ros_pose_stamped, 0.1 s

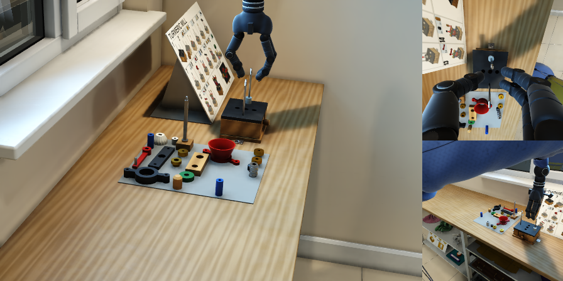R 763 -304 178, -5 0 -100, -99 -16 5, 33, tips 0 -29 177, 15 27 178, -15 26 178. Base. Camera 261 1483 814, 29 -86 -42, -94 -35 6
pose: {position: {x: 0.7633, y: -0.3044, z: 0.1776}, orientation: {x: 0.760, y: -0.650, z: -0.018, w: 0.016}}
gripper: {position: 0.0325}
thumb: {thumb_x: 0.0000, thumb_y: -0.0285, thumb_z: 0.1770}
index: {index_x: 0.0152, index_y: 0.0265, index_z: 0.1780}
middle: {middle_x: -0.0152, middle_y: 0.0264, middle_z: 0.1784}
base: {forward: 0.0000, left: 0.0000, turn_left: 0.000}

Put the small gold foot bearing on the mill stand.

pose: {position: {x: 0.7471, y: -0.2653, z: 0.2102}, orientation: {x: 0.759, y: -0.650, z: -0.015, w: 0.017}}
gripper: {position: 0.0337}
thumb: {thumb_x: 0.0000, thumb_y: -0.0295, thumb_z: 0.1770}
index: {index_x: 0.0152, index_y: 0.0275, index_z: 0.1780}
middle: {middle_x: -0.0152, middle_y: 0.0272, middle_z: 0.1784}
